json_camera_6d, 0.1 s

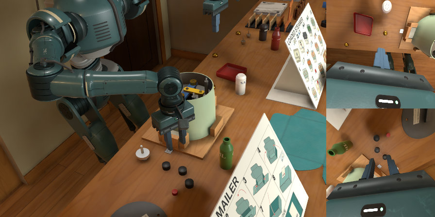R 37 99 891, 10 80 59, -85 38 -36, 34. L 211 -322 1238, 9 79 60, -63 52 -58, 0. Base. Camera 761, -10 -80 -60
{"right": {"position": [0.037, 0.099, 0.891], "rotation": [0.515, 0.469, -0.718, -0.851, 0.381, -0.361], "gripper": 0.034}, "left": {"position": [0.211, -0.322, 1.238], "rotation": [0.771, 0.325, -0.548, -0.630, 0.516, -0.580], "gripper": 0.000}, "base": [0.000, 0.000, 0.000]}

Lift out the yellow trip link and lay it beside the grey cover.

{"right": {"position": [0.050, 0.032, 0.914], "rotation": [0.615, 0.427, -0.663, -0.782, 0.438, -0.443], "gripper": 0.034}, "left": {"position": [0.211, -0.322, 1.238], "rotation": [0.771, 0.324, -0.548, -0.630, 0.516, -0.581], "gripper": 0.000}, "base": [0.000, 0.000, 0.000]}
